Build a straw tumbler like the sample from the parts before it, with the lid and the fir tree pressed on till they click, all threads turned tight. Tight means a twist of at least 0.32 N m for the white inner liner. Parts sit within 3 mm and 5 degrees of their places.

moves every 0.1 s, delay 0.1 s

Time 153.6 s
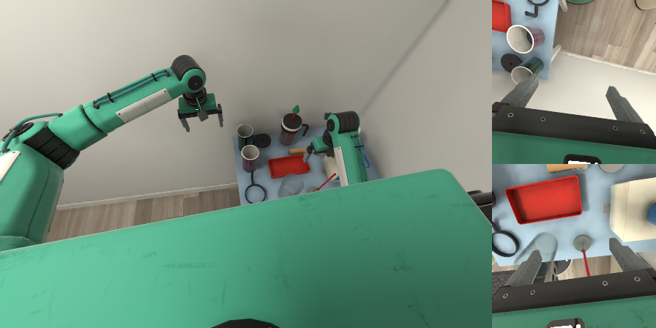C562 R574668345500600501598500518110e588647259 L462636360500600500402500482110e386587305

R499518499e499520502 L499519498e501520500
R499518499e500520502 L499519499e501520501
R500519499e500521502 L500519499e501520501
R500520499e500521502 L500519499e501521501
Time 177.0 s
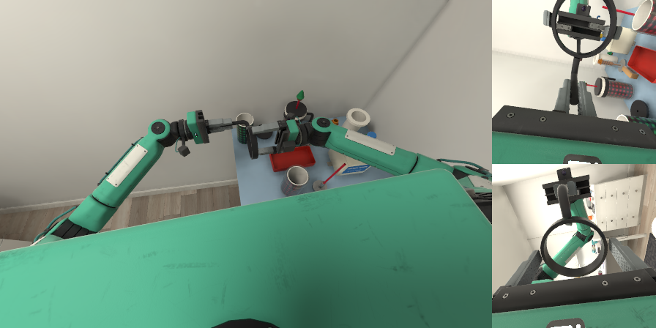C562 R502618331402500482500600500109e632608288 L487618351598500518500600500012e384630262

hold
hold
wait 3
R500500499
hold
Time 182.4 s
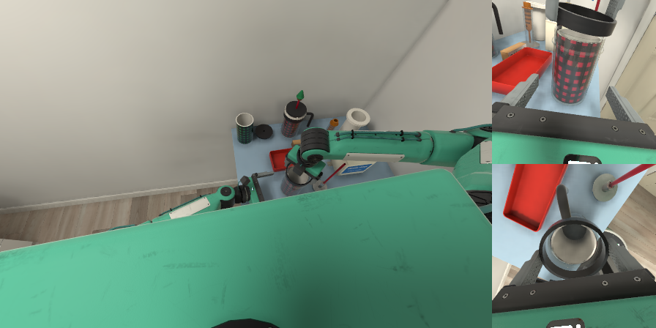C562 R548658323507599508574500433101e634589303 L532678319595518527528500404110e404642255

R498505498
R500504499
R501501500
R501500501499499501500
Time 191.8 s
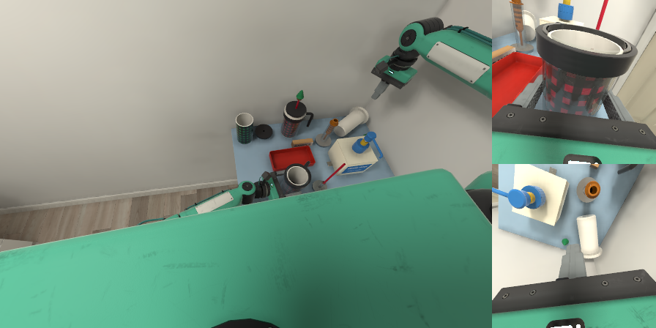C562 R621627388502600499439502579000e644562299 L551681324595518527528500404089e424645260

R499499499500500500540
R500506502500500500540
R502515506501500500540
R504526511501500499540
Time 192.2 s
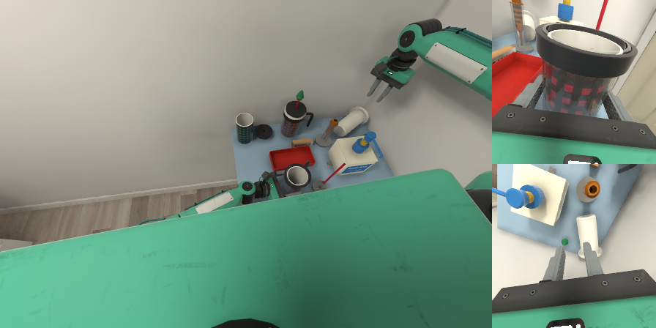C562 R621629389502600499439502579040e644563300 L551681324595518527528500404089e424645260

R505535515501500499540
R505542517502500499525
R505544518
R506543517502500499500
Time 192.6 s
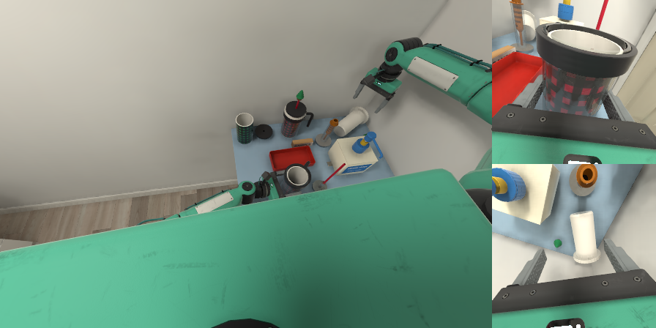C562 R623645396503600500439502579094e639568305 L551681324595518527528500404089e424645260

R506543515502500499500
R505542513e478520518
R503539511502500499500e478518517
R502530507
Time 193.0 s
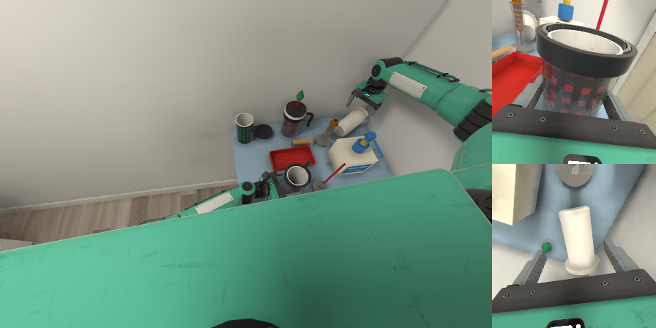C562 R626664403504600502439501579094e631577313 L551681324595518527528500404089e423645260

R501519502
R501508500
hold
R499498499
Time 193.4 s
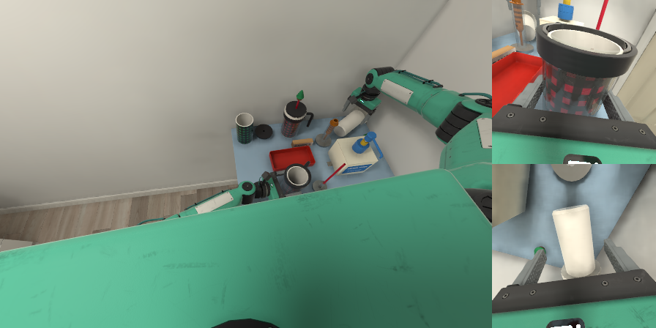C562 R627672404504600503439500579094e626582316 L551681324595518527528500404089e424645260

hold
R499499499
R500507500
R502515501
R502522501501500500500
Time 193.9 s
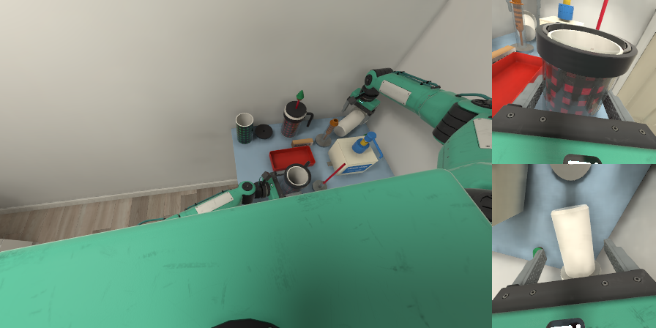C562 R627674405504600503439500579094e626583316 L551681324595518527528500404089e424645260

R501526501
R501528499
R500526499
R500522499
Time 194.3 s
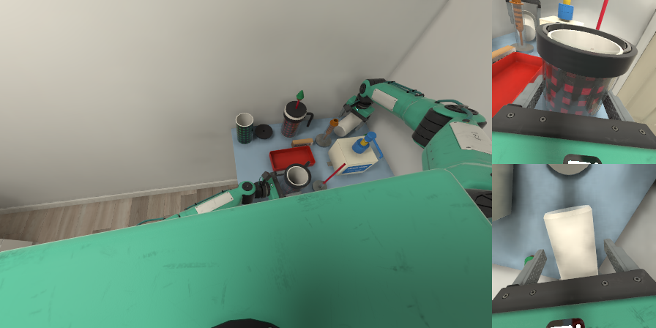C562 R628687406504600503439500579094e617591320 L551681324595518527528500404089e424645260

R499517499
R499509499
hold
hold
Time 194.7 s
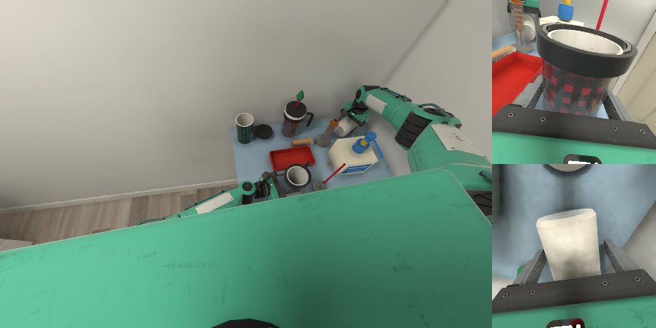C562 R628693406504600504439499579094e612595322 L551681324595518527528500404089e424645260

hold
R500498498
R499498498500500500460
R499498498500500500460
R499498498500500500460
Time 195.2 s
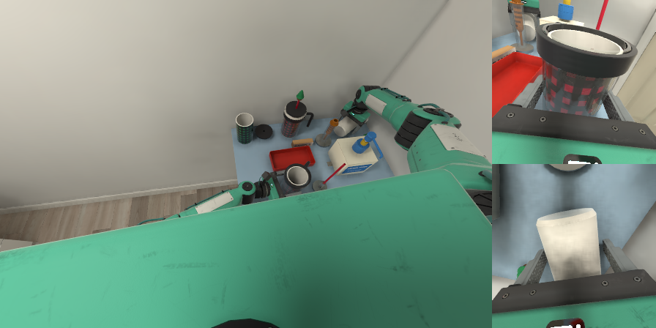C562 R628693406504600504439500579071e612594322 L551681324595518527528500404089e424645260

R499498498500500500460
R499496498500500500490
R499487498500500500490
R499475498500501500490
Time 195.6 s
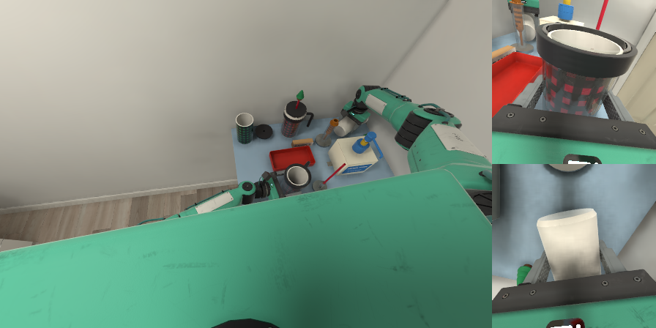C562 R628692406504600503439500579071e612594322 L551681324595518527528500404089e424645260

R496461493500502501500e529476490
R493450488499503501500
R491444484499504502500
R489443483500504501500
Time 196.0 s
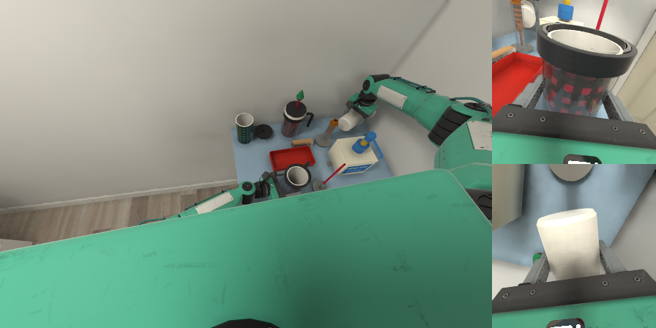C562 R626676403503600503442500581071e625585316 L551681324595518527528500404089e424645260

R487444483502502499500
R484445484504500495500
R480447484508496491500
R477450485512492487500
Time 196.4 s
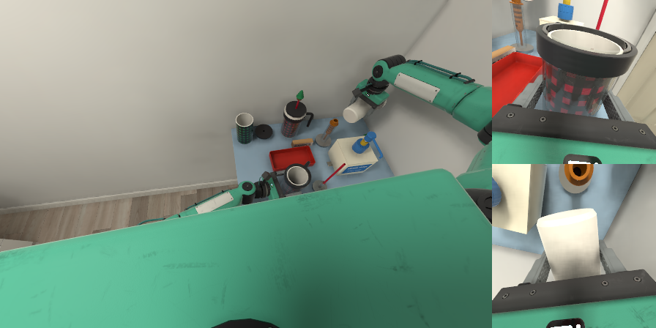C562 R621653396508599508443498582071e638573306 L551681324595518527527500404089e424645260

R475453486514490484500
R475456486515489482500e510484488
R476460484516489482500
R477463480516489482500
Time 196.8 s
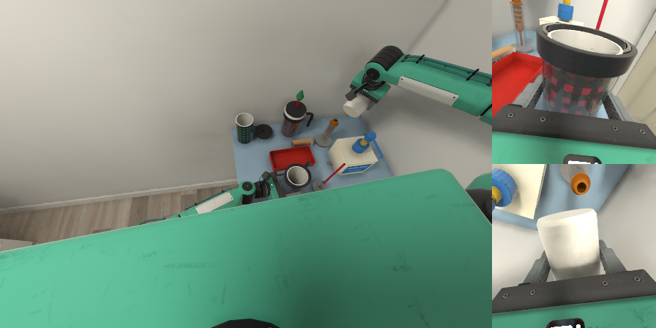C562 R611634390529591531431497572071e645565298 L551681324595518527528500404089e424645260

R483472469516491482500
R489480459517493483500
R495491451517495485500
R499499448516497487500
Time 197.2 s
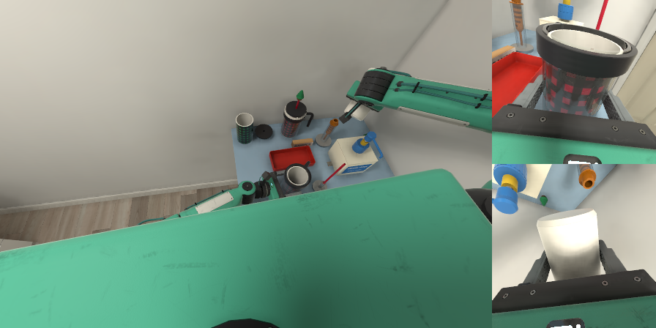C562 R605623376544571555422499563071e649561290 L551681324595518527527500404089e424645261

R502503445515497487500
R502503445515498488500
R502503446515498488500
R502504446515498489500
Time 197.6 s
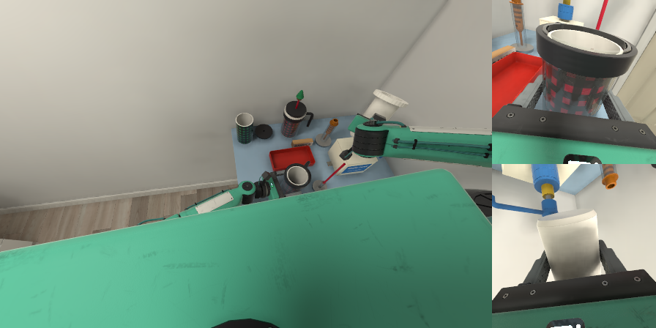C562 R605625353553548571420500560071e653560280 L551681325595518527528500404089e424645261

R502510447514495490500
R502516451514492491500
R501525456513487492500
R499534462511482494500
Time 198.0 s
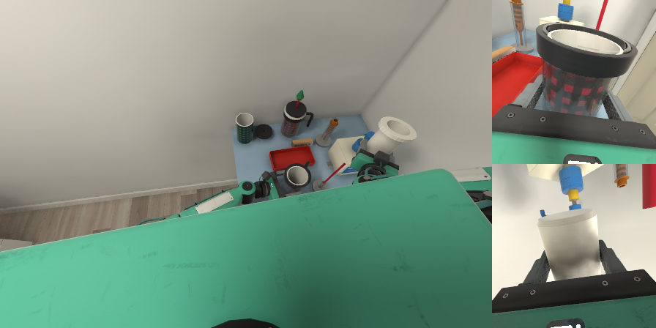C562 R607632330548522585413499550071e654565276 L551681325595518527528500404089e424645261

R498541467509479496500e497518501
R497544471507477497500e495520505
R496546477506477498500
R495548483506479498500
